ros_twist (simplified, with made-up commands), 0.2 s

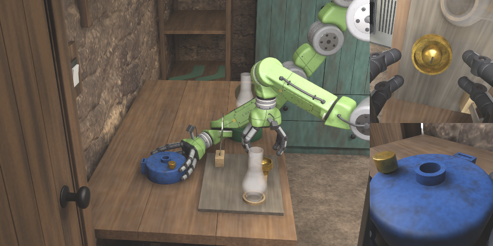R 633 17 30, 67 71 -21, 73 -68 0, 126, tips 18 -76 145, 18 74 146, -18 73 147, -18 -74 146. L 322 77 133, 0 0 -100, 96 26 0, 71, tips 19 43 146, 18 -43 147, -18 -43 147, -18 43 147. Base. Camera 381 1345 825, 13 -89 -43, -99 -13 -3

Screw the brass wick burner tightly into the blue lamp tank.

right_twist: {linear: {x: 0.000, y: 0.000, z: 0.000}, angular: {x: 0.00, y: 0.00, z: 0.00}}
right_gripper: {position: 0.119}
right_thumb: {thumb_x: 0.000, thumb_y: 0.000, thumb_z: 0.000}
right_index: {index_x: 0.000, index_y: 0.000, index_z: 0.000}
right_middle: {middle_x: 0.000, middle_y: 0.000, middle_z: 0.000}
right_ring: {ring_x: 0.000, ring_y: 0.000, ring_z: 0.000}
left_twist: {linear: {x: 0.004, y: 0.001, z: -0.100}, angular: {x: 0.00, y: 0.00, z: 0.00}}
left_gripper: {position: 0.062}
left_thumb: {thumb_x: 0.000, thumb_y: -0.026, thumb_z: 0.000}
left_index: {index_x: 0.000, index_y: 0.026, index_z: 0.000}
left_middle: {middle_x: 0.000, middle_y: 0.024, middle_z: 0.000}
left_ring: {ring_x: 0.000, ring_y: -0.028, ring_z: 0.000}
cmd_vel: {linear: {x: 0.000, y: 0.000}, angular: {z: 0.00}}
